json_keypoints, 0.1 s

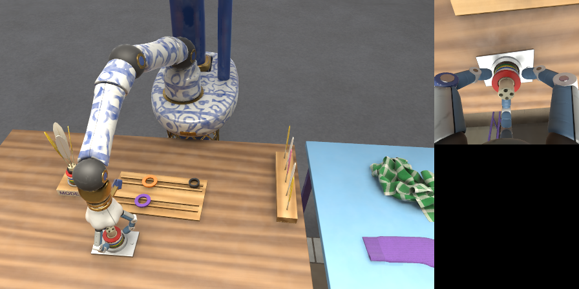R 664 -115 49, 0 -1 -100, 61 79 -1, 57, tips 0 -36 138, 32 18 138, -33 18 139. Base. Camera 1155 207 885, -72 -5 -69, -7 100 1
{"arm": {"points": [664.4, -114.1, 169.4, 640.6, -145.4, 49.7, 688.0, -84.2, 49.2], "thumb": [0.0, -35.9, 138.3], "index": [32.1, 18.4, 138.5], "middle": [-32.5, 18.0, 138.8]}, "base": [0.0, 0.0, 0.000]}

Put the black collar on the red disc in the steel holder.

{"arm": {"points": [663.9, -114.2, 195.5, 639.9, -145.7, 75.8, 687.5, -84.2, 75.3], "thumb": [0.0, -36.8, 138.7], "index": [32.3, 18.4, 138.4], "middle": [-32.4, 18.0, 138.9]}, "base": [-0.1, 0.1, 0.000]}
